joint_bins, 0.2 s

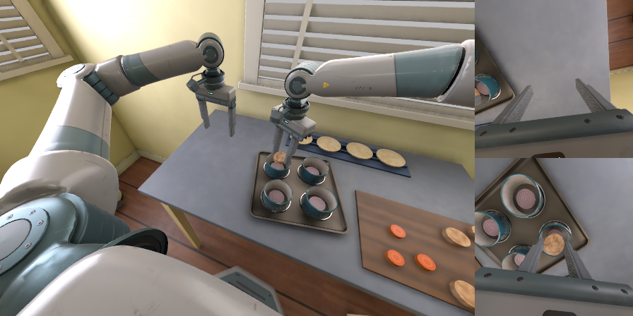R joints 110 5 -106 94 -71 75 -68, 551 75 90, -1 -1 -100, 48 88 -1, 48. L joints 94 57 -80 112 97 -101 56, 544 329 127, 0 0 -100, 0 100 0, 103. Torso joints 638. Base. Camera 127 39 502, 61 31 -73, 45 -89 0

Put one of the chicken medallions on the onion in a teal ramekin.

128 128 128 127 128 128 128 93 128 128 128 128 128 128 128 204 128 128 128 128
